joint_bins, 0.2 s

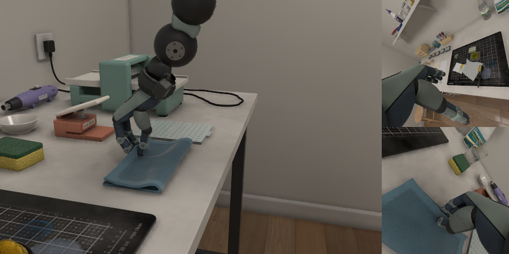R joints 120 23 10 95 32 4 19, 532 -360 26, -11 10 -99, 70 -70 -15, 0, tips 13 34 103, 18 47 105, 3 47 104, -11 44 102. L joints 138 -14 63 56 71 -25 -19, 558 -70 370, 0 0 -100, -100 0 0, 81, tips 13 10 103, 18 -89 104, 3 -89 105, -11 -90 102. Torso joints 719. Camera 747 209 275, -47 -82 -32, -87 49 1

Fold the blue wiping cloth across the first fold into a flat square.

128 128 128 128 128 128 128 0 128 128 128 128 128 128 128 128 128 128 128 128 128 128 128 127 128 128 128 255 128 128 128 128 128 128 128 128 128 128 128 128 128
